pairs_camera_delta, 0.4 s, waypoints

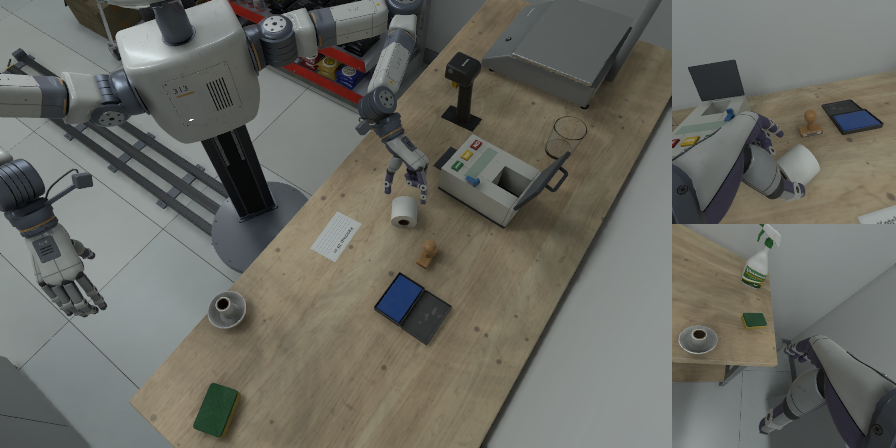R -466 107 861, 8 49 87, 40 78 -48, 96, tips 15 -12 123, 21 106 124, 4 106 125, -13 107 122, -28 104 102. L 169 -73 1088, -4 87 49, -85 -29 43, 53, tips 15 -1 125, 15 -93 126, 6 -44 74, -10 -40 66, -22 -39 60. Base. Camera 1008, -8 -49 -87

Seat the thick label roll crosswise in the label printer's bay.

L: position x=-1 y=-2 z=-11 rotation rx=+12.0 ry=+21.5 rz=+9.8 thumb thumb_x=+0 thumb_y=+0 thumb_z=+0 index index_x=+0 index_y=+0 index_z=+0 middle middle_x=+0 middle_y=+0 middle_z=+0 ring ring_x=+0 ring_y=+0 ring_z=+0 little little_x=+0 little_y=+0 little_z=+0 | base forward=+0 left=+0 turn_left=+0.0
